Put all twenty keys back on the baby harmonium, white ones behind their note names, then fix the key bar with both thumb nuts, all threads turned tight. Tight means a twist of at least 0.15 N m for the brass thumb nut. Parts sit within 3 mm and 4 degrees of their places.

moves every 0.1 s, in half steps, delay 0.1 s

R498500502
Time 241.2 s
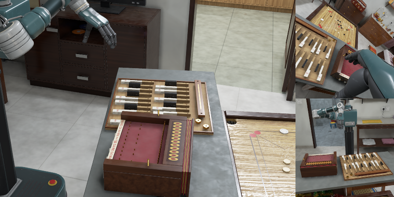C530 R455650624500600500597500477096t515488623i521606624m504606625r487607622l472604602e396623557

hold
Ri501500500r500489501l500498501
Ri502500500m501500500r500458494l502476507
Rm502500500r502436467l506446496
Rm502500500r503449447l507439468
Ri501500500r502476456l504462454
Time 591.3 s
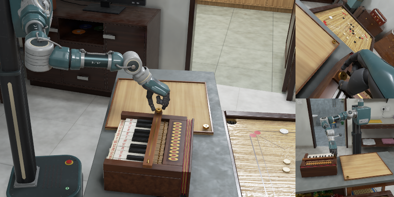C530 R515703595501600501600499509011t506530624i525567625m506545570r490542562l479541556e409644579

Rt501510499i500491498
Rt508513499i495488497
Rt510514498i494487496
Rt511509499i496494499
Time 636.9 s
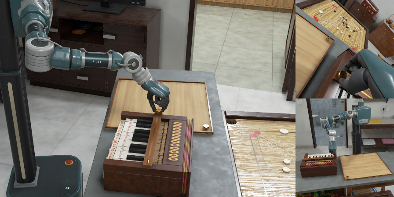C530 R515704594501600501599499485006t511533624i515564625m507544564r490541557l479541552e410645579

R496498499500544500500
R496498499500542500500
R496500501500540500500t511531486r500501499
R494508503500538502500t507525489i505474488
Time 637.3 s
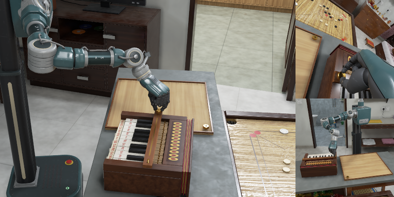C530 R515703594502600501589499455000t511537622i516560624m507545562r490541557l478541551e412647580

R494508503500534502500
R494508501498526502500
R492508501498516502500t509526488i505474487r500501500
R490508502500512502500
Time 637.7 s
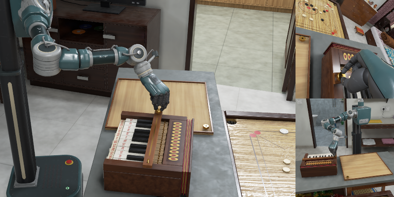C530 R516703594502600500578498437000t509537622i516558624m507545562r490542556l478542551e415650582

R490508502501512504500
R492508503501512504500
R492508503501512504500
R492508503501518504500
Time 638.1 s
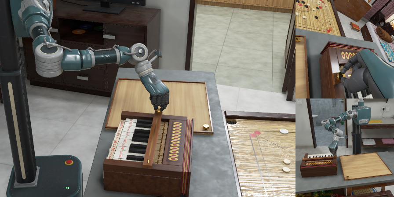C530 R516703594502600500572499431000t509537622i517558624m507545562r490543556l478542551e417651583

R490508504501522504500
R490508504500516502500
hold
R490508504503502504500
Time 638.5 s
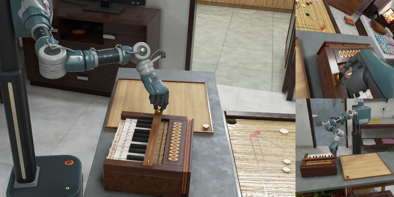C530 R516703594503600500564498423000t508538622i518558624m507545562r490543556l478542551e419653584

hold
hold
R490504504
R490498504
R490488504
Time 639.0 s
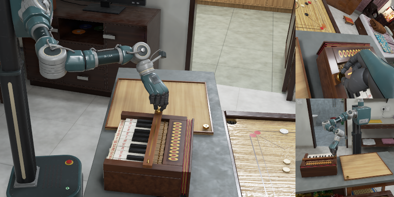C530 R516703594502600501564499423000t508538622i518558624m507545562r490543556l478542551e419653584

R490480504
R493480505
Rt507521490i503481490
Rt504492505i497510505m499499512r500497510l501498509
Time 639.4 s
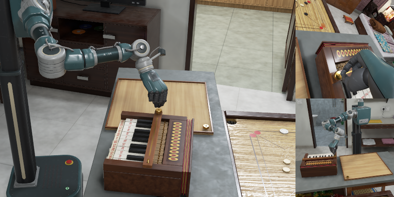C530 R514700594501600501563500423000t511545620i518550621m507545562r490543556l478542551e419652584

R500500502t505495505i498507505
Rt505497504i499504503l500498507
Rt502502501i500497501
Rt500503500i500494500
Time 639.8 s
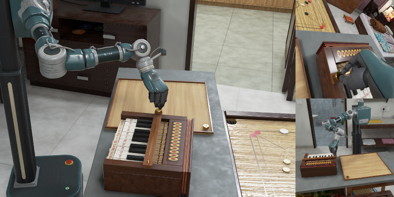C530 R515700594501600501563500423000t515540625i516556626m506544574r490540566l479539560e419652584

Rt500503499i500494499
Rt501517494i503483493m500500498r500501498l501501498
Rt503525490i505477489m500500497r500500497l501500497
Rt501506499i501497499m500500497r500500497l501501497
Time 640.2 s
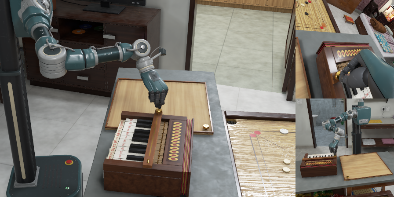C530 R515700594501600501563500423000t514541625i517550625m506544573r490540565l479539559e419652584

Rt501501499i500501500m500500497r500500497l500500498
Rt501503498i501496499r500501498
Rt501504498l500500499
R496490501500498500500t501502499i501497499r500501500
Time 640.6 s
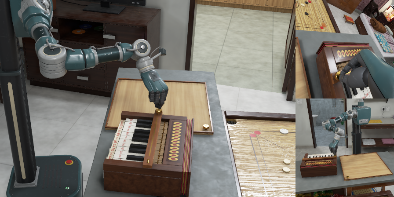C530 R515700594501600501563500423000t514541624i517553626m506544570r490541562l479539556e419652584

R496480503500492500500t500492500i499507500m500500502r500500502l500500502
R498480502498484500500t500483500i498518501m500500504r500499503
R498488502500472500500t500482500i498521501m500500504r500499503l500500503
R498494500500466498500t500487500i499516499m500500503
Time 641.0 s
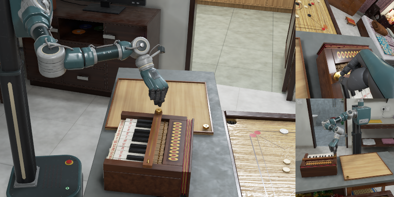C530 R515697594501600501570500428007t514531624i516561627m506544572r490540564l479539558e417650583

R496496501500464498500i499507499r500500502
R496498503500464500500i499502499
R498498502500464500500
R498498502500464500500t501500500
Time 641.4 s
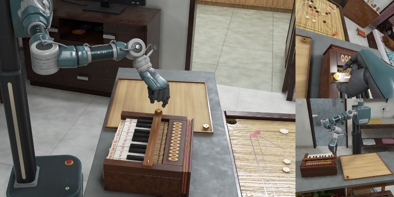C530 R515697594501600501586500449021t514522624i515572626m506544574r490540566l479540559e412647580

R498498500502464500500
R498498500502464498500t500501500
R498498502500464498500t500501500
R496498503500464500500
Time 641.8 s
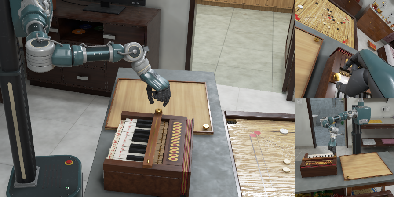C530 R515697594501600502597499474021t515522624i515572626m506544574r490540566l479540559e409644579

R496498503500464500500
R498498502500464500500
R498498502502464500500
R498498502502474498500
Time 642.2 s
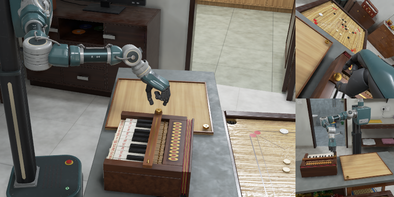C530 R515697594500600502600500500020t515522624i515572626m506544574r490540566l479540559e408643579

R498498502500488498500
hold
hold
R496502503
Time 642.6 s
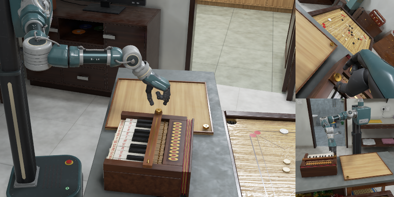C530 R515697594501600502600499509020t515522624i515572626m506544574r490540566l479540559e408643579

R496514503
R496526503
R496530503
R496526503
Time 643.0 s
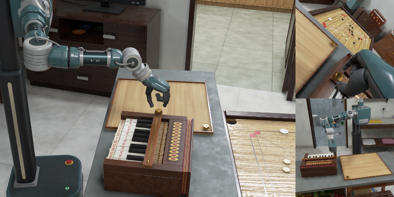C530 R515701594501600502600499509020t515522624i515572626m506544574r490540566l479540559e408644579

R498516502
R498508502
hold
hold
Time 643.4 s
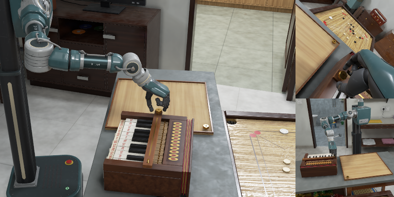C530 R515704594501600502600499509020t515522624i515572626m506544574r490540566l479540559e409645579

hold
R496498501
R498498498
hold
hold
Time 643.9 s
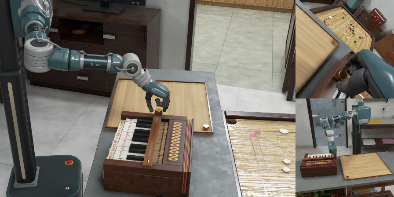C530 R515704594501600502600499509020t515522624i515572626m506544574r490540566l479540559e409645579

hold
Rt500505500i500495500
hold
Ri500495500
Rt500504500i500495500
Rt500504500i500495500
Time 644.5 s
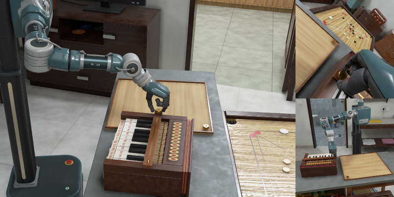C530 R515704594501600502600499509014t515527624i515567626m506544574r490540566l479540559e409645579

Rt500504500i500499500
Rt500504500i500500499
Rt500504499i501492498
R496498503t501516494i503479493m500500497r500500498l500500499
Rt503527489i506468487r500500497l500500497
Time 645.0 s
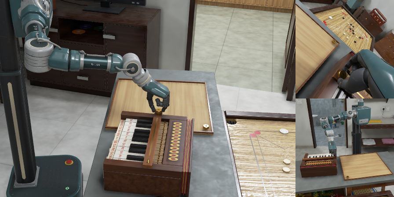C530 R515704594501600502600499509008t515532624i515565626m506544574r490540566l479540559e409645579

Rt503531486i507464484m500500497l501500497
Rm500500497r500500497
Ri507466484m500500497r500500497l501501498
Rm500500497l500500498
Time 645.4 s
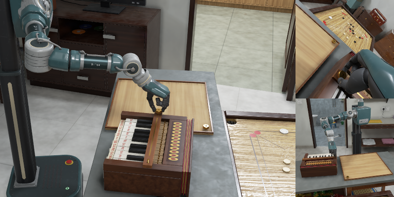C530 R515704594501600502600498509007t516533624i515564626m506544570r491540562l479540556e409645579

R496498503500498502500m500500497r500500497l500500498
Rm500500497l500500498
Rm500500497r500500497l500501498
hold
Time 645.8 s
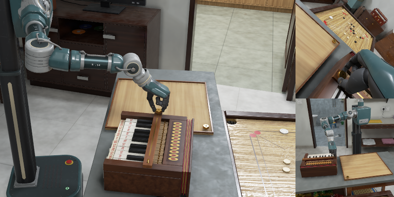C530 R515704594501600502600499509007t516533624i515564626m506544566r491540559l479540553e409645579

R496498503500510500500t502529487m500500497r499501498l500501498
R496498503500526500500
R496498503500540500500
R496498501500546500500m500501499r500502499l500501499
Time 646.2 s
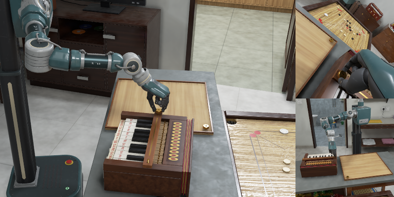C530 R515704594501600503600500493006t513533624i515564626m506544563r490541557l478541551e409645579

R496498501498546500500
R496498499498544500500t508529487
R496498499500544500500
R494498499500542500500
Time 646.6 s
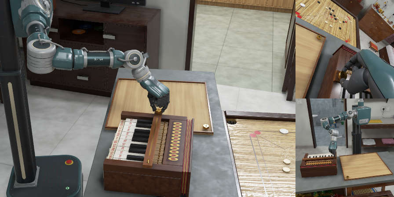C530 R515704595501600503592500462006t509534623i516564626m506545563r490542556l478542551e411647580

R493498497498538502500t513529487r500501499
R492508501500536502500t507523489i505471486
R492508501500536502500
R490508502501534504500e522514510
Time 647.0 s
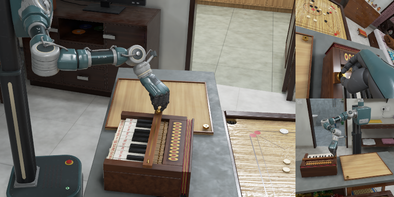C530 R516703594503600502579499439000t510538622i517559625m506545563r490543556l478542550e414650582

R490508502501528504500
R490508502501520504500
R490508502501514504500
R488508502501512504500
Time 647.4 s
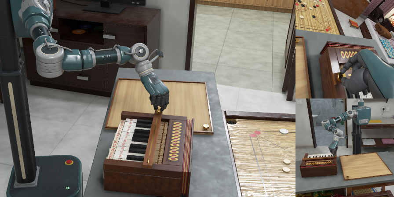C530 R516703594503600502569500427000t508538622i518558625m506545563r490543555l478542550e417652583

R488508502501510504500
R488508502501510504500
R488508504501508506500
hold
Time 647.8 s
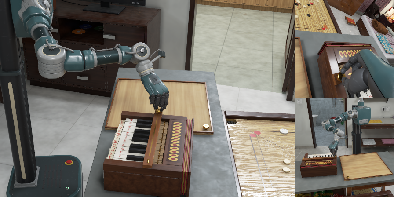C530 R516703594503600502564500423000t507538621i518558625m506545563r490543555l478542550e418653584

hold
R488504502
R488498502
R488488502
R490480504
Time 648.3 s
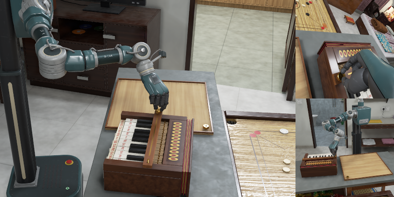C530 R515702593502600502564500423000t510544619i518558625m506545563r490543555l478542550e418652583

R493484509500500502500t506513495i504475487
R499492504t507515494
Rt504489507i498506503m500498512r500497511l501497509
Rt504492506i498503503
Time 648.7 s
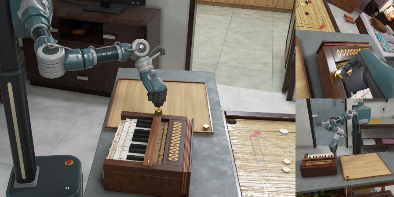C530 R514700594501600502563501423000t511548618i517551623m506545563r490543556l478542551e418652584

Rt504494505i499501502
Rt502501502i500496500
Rt501507498i501491497m500501500r500501500
R498498502t503520492i504479491m500500497r500500497l500500498
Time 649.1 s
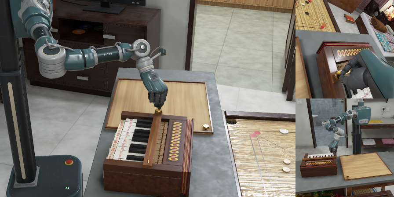C530 R514700594501600502563501423000t515541625i516554626m506543574r490540566l479539559e419652584

R500498502t504529485i506470484
Rt503521491i504479490m500500497r500500497l501500497
Rt502511496i502488496m500500497r500500497l501501497
Rt502501499i501498499m500500497r500500497
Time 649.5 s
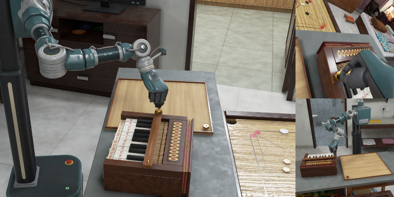C530 R515700594501600502563502423000t514543624i517551625m506543571r490540563l479539557e419652584

Rt501501499m500500497l500500498
R496490503500498498500t501498499i501501500m500500499
R496482503500492498500t500490500i499510501m500500503r500500502l500499502
R496482503500482500500t500482500i498519501m500500506r500500504l500499504
